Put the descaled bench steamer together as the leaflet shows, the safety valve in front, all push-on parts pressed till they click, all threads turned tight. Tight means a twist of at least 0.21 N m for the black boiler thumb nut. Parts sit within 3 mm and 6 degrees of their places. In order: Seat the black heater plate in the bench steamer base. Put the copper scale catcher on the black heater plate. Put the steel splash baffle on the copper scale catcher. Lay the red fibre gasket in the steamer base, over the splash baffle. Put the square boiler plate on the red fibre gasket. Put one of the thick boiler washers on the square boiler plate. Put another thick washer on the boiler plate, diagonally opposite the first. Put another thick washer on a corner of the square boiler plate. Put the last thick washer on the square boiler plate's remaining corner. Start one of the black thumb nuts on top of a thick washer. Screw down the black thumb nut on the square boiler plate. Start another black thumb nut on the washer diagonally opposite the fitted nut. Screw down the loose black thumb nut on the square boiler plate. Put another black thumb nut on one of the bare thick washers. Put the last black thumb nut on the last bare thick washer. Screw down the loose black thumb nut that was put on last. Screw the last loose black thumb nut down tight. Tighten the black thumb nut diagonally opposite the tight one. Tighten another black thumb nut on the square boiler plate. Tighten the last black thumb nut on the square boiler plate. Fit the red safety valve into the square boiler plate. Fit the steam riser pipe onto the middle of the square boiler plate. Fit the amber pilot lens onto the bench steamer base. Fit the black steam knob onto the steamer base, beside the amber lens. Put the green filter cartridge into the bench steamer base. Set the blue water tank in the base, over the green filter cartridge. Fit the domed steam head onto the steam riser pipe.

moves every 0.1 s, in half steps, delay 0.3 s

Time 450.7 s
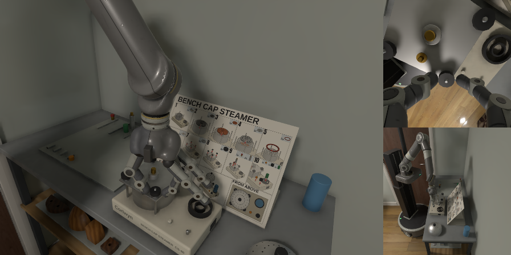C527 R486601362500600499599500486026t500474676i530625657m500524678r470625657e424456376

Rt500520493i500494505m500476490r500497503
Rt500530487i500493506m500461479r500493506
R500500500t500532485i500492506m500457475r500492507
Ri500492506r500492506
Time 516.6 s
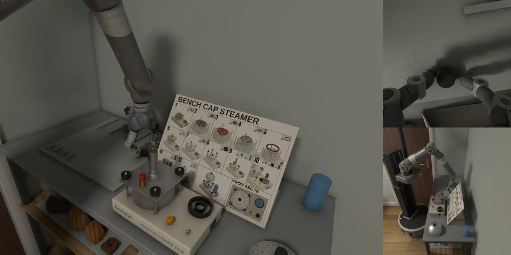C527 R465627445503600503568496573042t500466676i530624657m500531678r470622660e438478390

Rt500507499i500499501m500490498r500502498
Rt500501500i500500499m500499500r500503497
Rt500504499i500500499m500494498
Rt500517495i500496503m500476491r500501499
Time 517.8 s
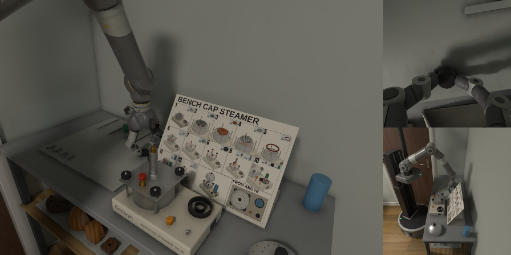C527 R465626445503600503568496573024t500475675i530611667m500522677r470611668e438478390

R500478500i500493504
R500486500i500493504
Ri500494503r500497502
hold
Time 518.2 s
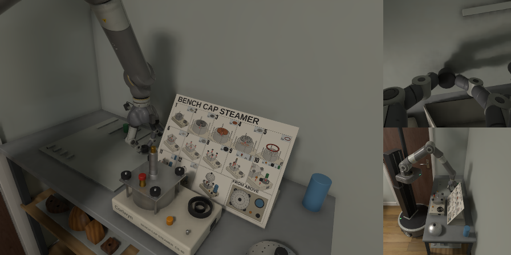C527 R465621445503600503568496573024t500475675i530601673m500522677r470607671e437474388

hold
R500478500
R500454500i500499501r500500499e497474476
R500436500e492466469
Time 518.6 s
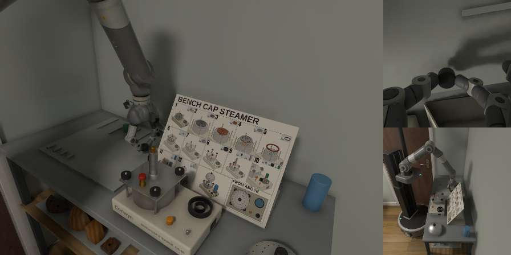C527 R465621445503600503568496573024t500475675i530596675m500522677r470605672e437474388

R501428498r500499500
R500412500r500495503
R498396499499500502500r500493503
R498384493
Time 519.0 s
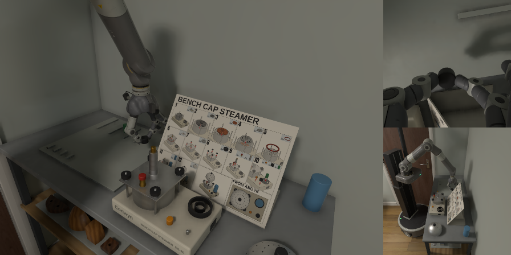C527 R465608445503600503568495573024t500475675i530595676m500522677r470604672e434467382

R494382482499502502500
R483392456499504502500r500497501
R472408425499506502500
R469424404499508502500
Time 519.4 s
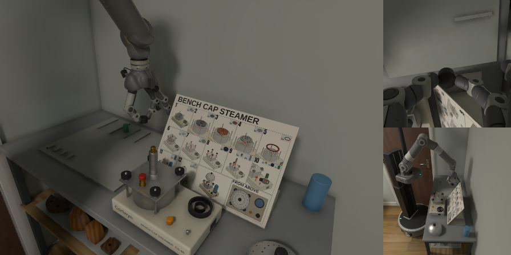C527 R464584443503600503568496573024t500475675i530595676m500522677r470597675e426455371

R471436396499510502500
R477446390499510502500
R482452384497510503500
R490458380496512502500
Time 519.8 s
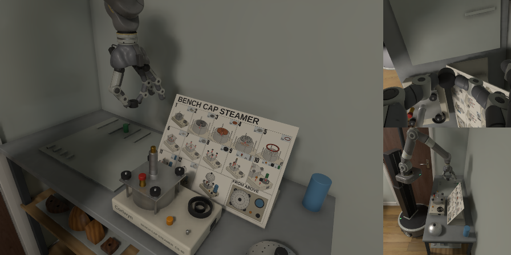C527 R458566424503600504572495569024t500475675i530595676m500522677r470595676e412441353

R500464378497512500500
R511470377499514502500
R521474378497516503500
R538482380496514502500
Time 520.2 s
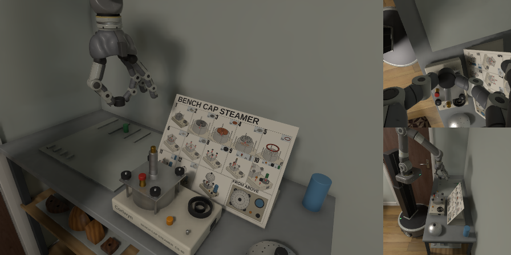C527 R455557399504600503578495563024t500475675i530595676m500522677r470595676e394435336

R553492384496514502500
R568504395499516502500
R581514403499516502500
R593526417497516500500
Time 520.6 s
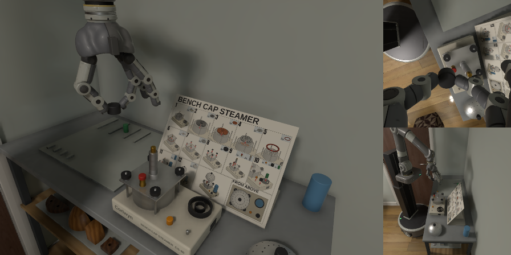C527 R462553373503600503584496554024t500475675i530595676m500522677r470595676e386434329

R598538429497514500500
R601552445498514499500
R600566457498512499500
R594580468497510497500
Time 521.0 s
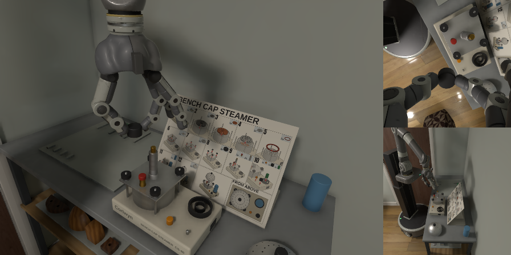C527 R481558354502600502590497544024t500475675i530595676m500522677r470595676e399435332

R584594480498508496500
R566606488500506497500
R548614494500504497500
R527614497
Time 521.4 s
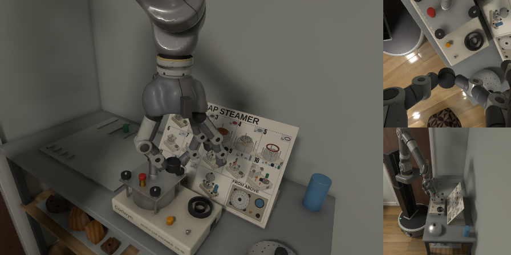C527 R502574347502600501593498537024t500475675i530595676m500522677r470595676e424443337

R508606499
R500592500
R499576502
R499560502
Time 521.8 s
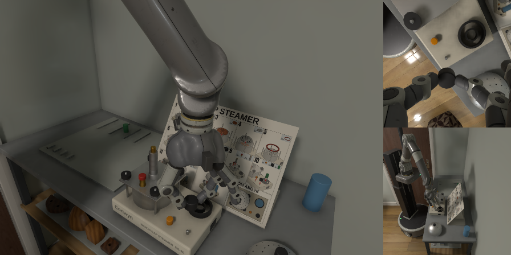C527 R508598346502600501594498535024t500475675i530595676m500522677r470594676e443454340

R500542500
R500522500
hold
R498500499
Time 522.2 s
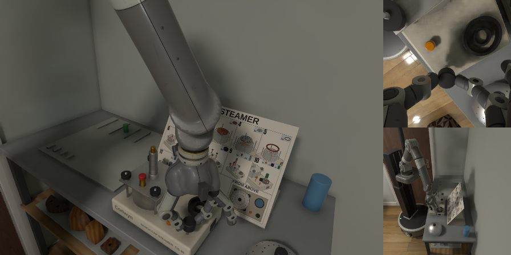C527 R508612346503600501594497535024t500475675i530595676m500522677r470594676e451461341

hold
R500500500
R499502504
R498502506
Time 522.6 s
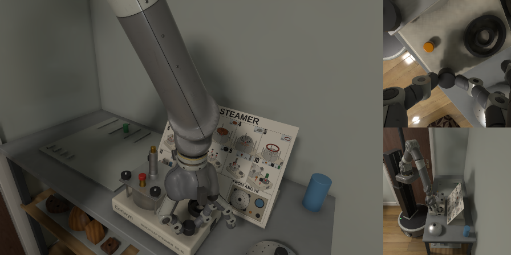C527 R508613346503600501594497535024t500475675i530595676m500522677r470594676e452461341

R498502506
R499504502
R500508500
R500512500
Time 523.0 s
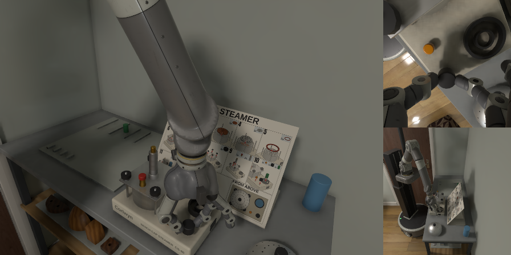C527 R508613347503600501594497535024t500475675i530595676m500522677r470594676e452461341

R500514500
R500514500
R500512500
R500512500
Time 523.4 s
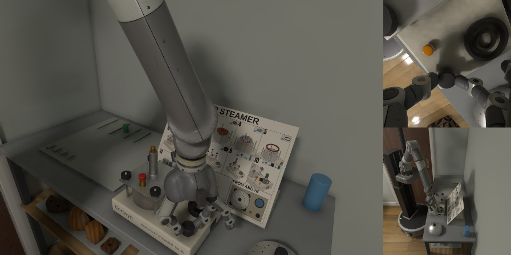C527 R508616347503600501594497535024t500475675i530595676m500522677r470594676e453463342

R500510500
R500512500
hold
hold
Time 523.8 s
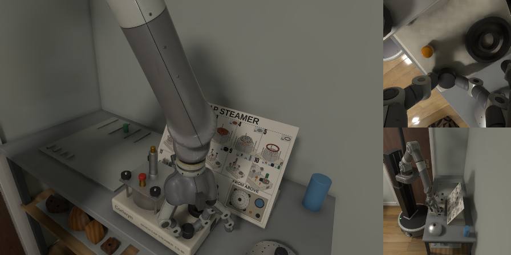C527 R508617347503600501594496535024t500475675i530595676m500522677r470594676e454464342

R501504498
R501500498
R501498498
R501496498
R501494498
R501492498
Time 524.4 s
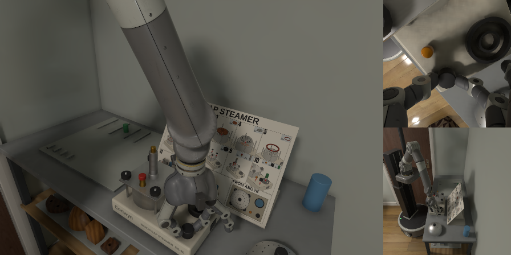C527 R508617347503600501594497535024t500475675i530595676m500522677r470594676e454464342

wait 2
R500496500t500515495m500476491
R501500498t500501500m500499500
Rt500499500m500501500
Rt500498500m500502500
Rt500497499m500503499
Rt500495500i500508496m500506500r500509496
Rt500494500i500517491m500506500r500516491
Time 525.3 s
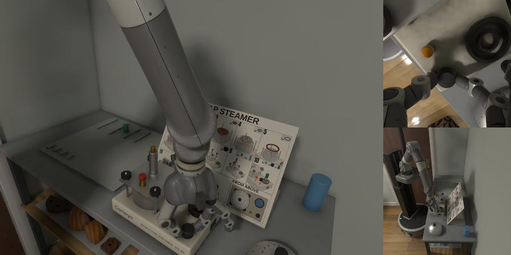C527 R508617347503600501594496535028t500473675i530595676m500524678r470594676e454464341

R499498502t500496501i500517490r500517490
R499488502i500516489m500502501r500516489
R498478499i500513490m500501501r500512492
R498472499i500511492r500509494
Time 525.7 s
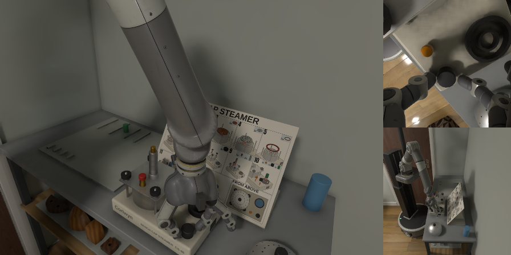C527 R508617347503600501594497535039t500468675i530607671m500530677r470606670e454464341

R500476500r500506495
R502486501i500503497r500504496
hold
Ri500502498
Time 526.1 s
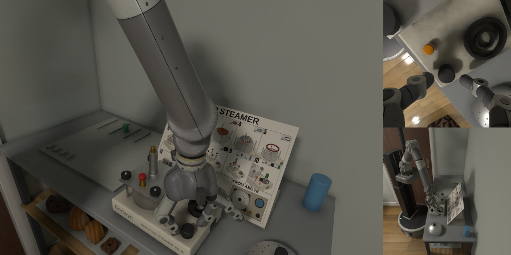C527 R508613347503600501594496535042t500466676i530622660m500531678r470620661e451461341

Ri500505496
R498496499t500504500i500503497m500496500
R500480500t500506498i500501499m500490497r500499501
R500460500t500503500i500501499m500497500r500501500
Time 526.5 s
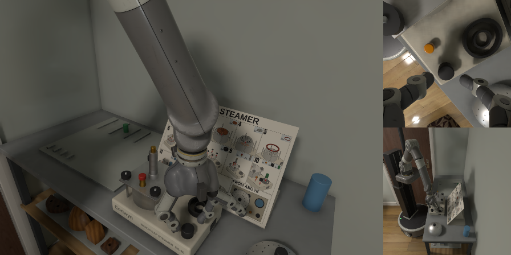C527 R508611347503600501594496535042t500466676i530621660m500531678r470624657e450460341

R499442502t500507498i500499501m500491497r500499502
R499430502t500513496i500493505m500482494r500493506
R500414500t500499501i500501499m500503501r500499500
R500398500r500502498
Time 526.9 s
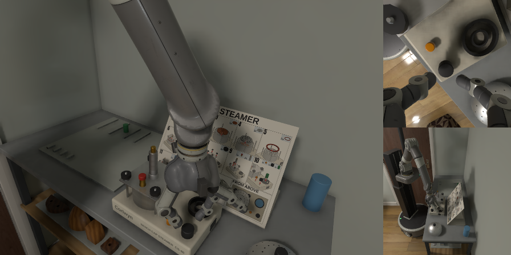C527 R508605347503600501594496535032t500470675i530624657m500525677r470625656e445456340

R495388503
R484388512i500501499
R456412539500504500500
R431444564500506500500
